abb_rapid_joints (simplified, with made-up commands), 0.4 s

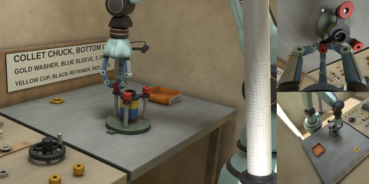R joints -16 6 108 -3 56 -98, 398 112 129, 0 1 -100, -43 90 0, 19, tips 0 -18 146, 16 9 146, -15 8 146. Torso joints 192. Base. Camera -307 941 434, 57 -77 -29, -79 -61 6
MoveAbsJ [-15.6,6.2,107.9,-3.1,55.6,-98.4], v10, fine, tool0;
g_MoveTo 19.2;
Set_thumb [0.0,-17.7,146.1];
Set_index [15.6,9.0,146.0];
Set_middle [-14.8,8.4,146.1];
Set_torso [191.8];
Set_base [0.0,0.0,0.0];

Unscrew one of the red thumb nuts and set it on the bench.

MoveAbsJ [-15.7,6.2,107.6,-3.1,56.1,-144.8], v10, fine, tool0;
g_MoveTo 4.3;
Set_thumb [0.0,-7.2,141.6];
Set_index [3.0,0.7,138.8];
Set_middle [-1.9,1.2,138.9];
